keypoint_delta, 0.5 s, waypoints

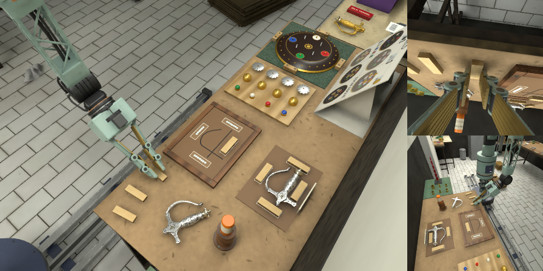R -159 856 473, 60 63 -49, 63 0 78, 21. Base. Camera 1666, 0 82 58, 100 0 0

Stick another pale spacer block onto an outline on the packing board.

R524447519505500506494500492 B500500500
